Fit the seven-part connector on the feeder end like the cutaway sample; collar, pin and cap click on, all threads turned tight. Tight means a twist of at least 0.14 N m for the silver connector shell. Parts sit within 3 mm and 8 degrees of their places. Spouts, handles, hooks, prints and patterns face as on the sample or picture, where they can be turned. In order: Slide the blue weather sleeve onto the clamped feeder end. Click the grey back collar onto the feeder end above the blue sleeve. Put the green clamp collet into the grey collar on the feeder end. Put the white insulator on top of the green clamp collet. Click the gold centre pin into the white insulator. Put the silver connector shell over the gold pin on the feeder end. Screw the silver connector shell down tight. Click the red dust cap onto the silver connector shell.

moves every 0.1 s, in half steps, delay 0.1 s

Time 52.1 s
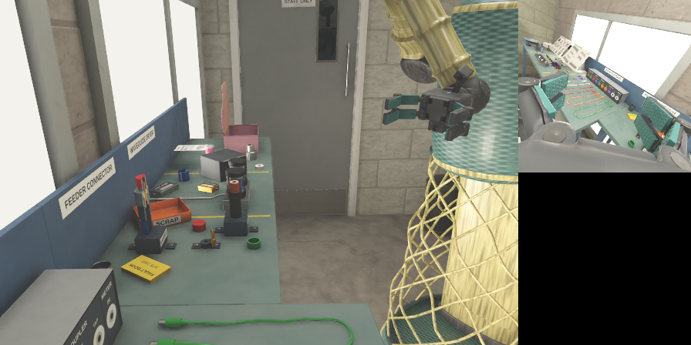C519 R580529422431507428428491569112e566425504

B491499533
B493499523
B496499513
R497500503
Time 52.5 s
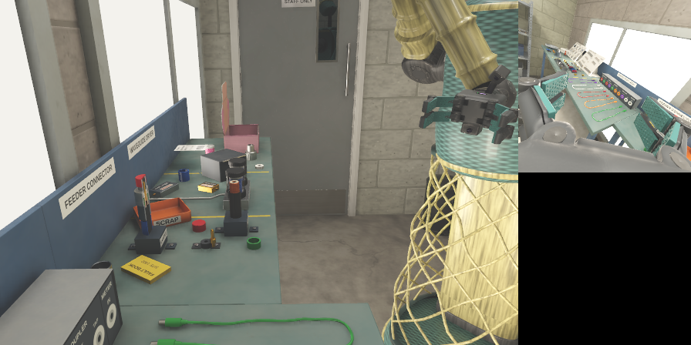C519 R589529418435507425424491565112e571425498

hold
R497500500
hold
hold
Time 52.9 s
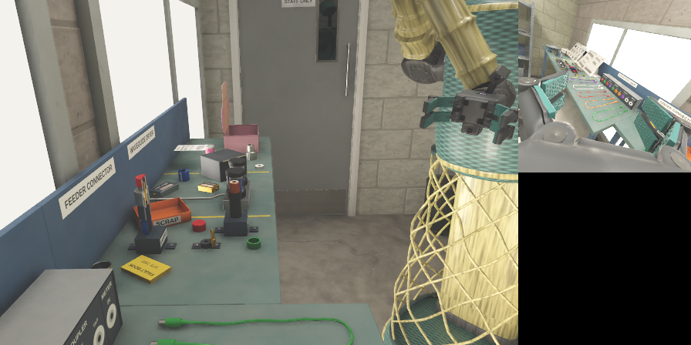C519 R589529418435507424424491564112e571425498

hold
hold
hold
hold
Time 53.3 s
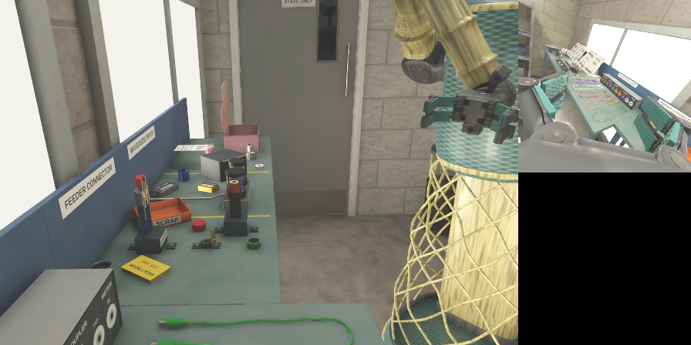C519 R589529418435507424424491564112e571425498

R497498500
R494496500500502500500
R490496499e488502508
R487494499501504499500e482504511
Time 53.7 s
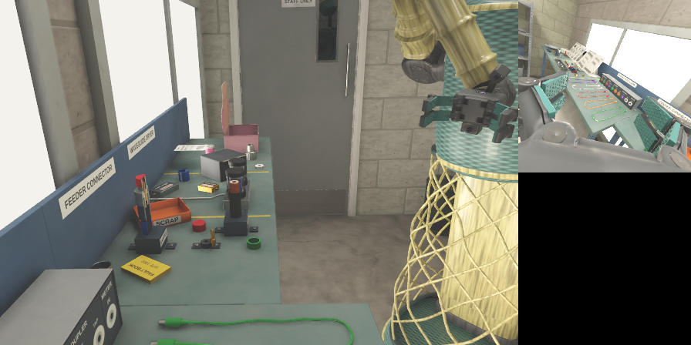C519 R587528418434507425425491565112e570425499

R483492498501506499500e480504514
R480492498501506499500e478504515
R476492500503506500500e476504518
R472488502503508500500e472504523
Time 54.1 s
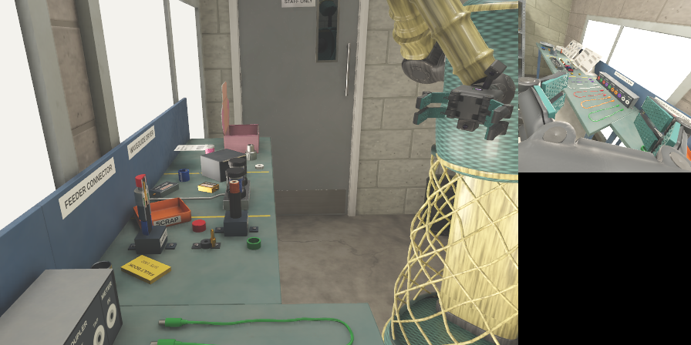C519 R583527417431508428428490568112e565426503

R469488502503508497500e469506526
R466488502503508497500e466508529
R462486501503510497500e462510530
R458484502504512498500e459512533
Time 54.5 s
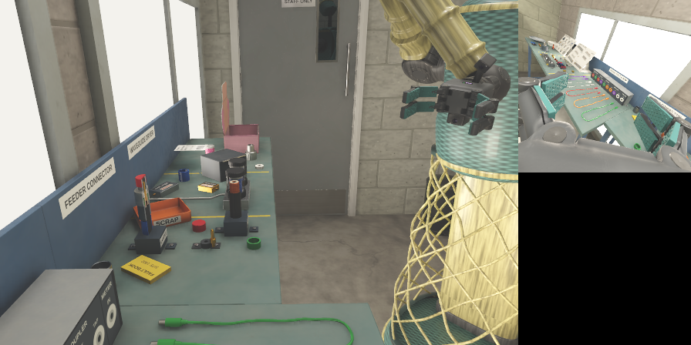C519 R575524418426511433432490573112e557428509

R455484505505512497500e460512536
R451486507504512496500e457512542
R447484509504512496500e454516545
R442486510505512494500e454518548
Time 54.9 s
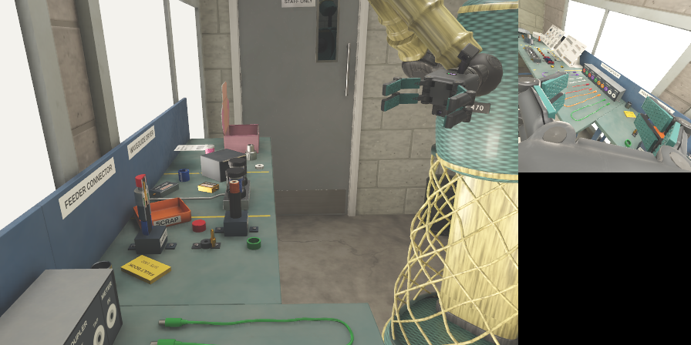C519 R564520419421516441439489579112e548431518

R440486513507512493500e455518551
R437486516507514493500e453522552
R433486521507514493500e453524555
R429488522507514493500e452526559
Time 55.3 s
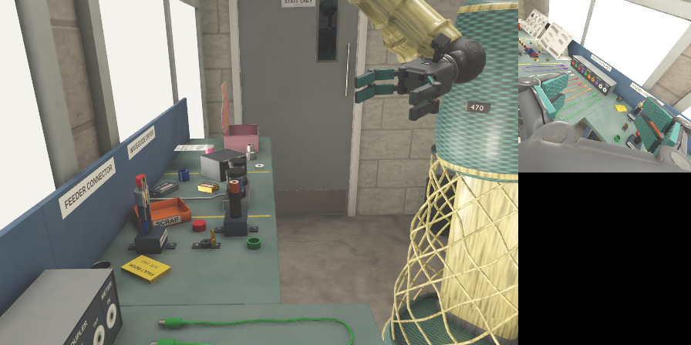C519 R550517423417524450447488584112e538435530

R428490527508514491500e454528561
R426492528509512490500e455532565
R424492531509512490500e458534567
R421494537508514488500e460536569
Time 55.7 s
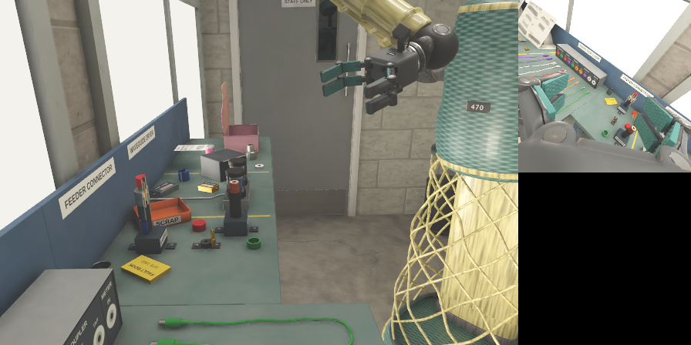C519 R533516429414533461454486588112e528442544

R420494541508514488500e460536572
R422500545508512488500e463538574
R421502550508512485500e467542575
R418502553508512485500e470542578
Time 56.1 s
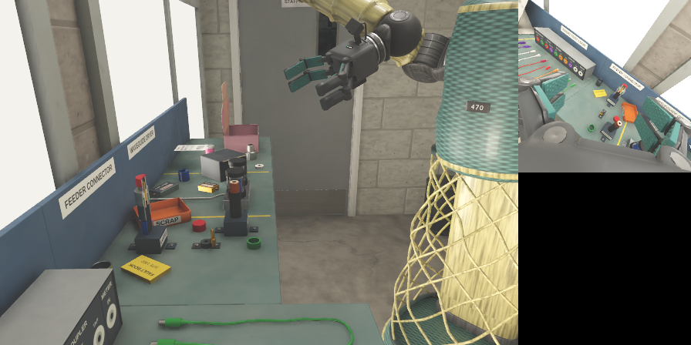C519 R515515439415544471462485591112e520451560

R420504557508510485500e473542578
R421506561508510485500e476544581
R420508565506510484500e482546580
R422512569506510484500e485546580
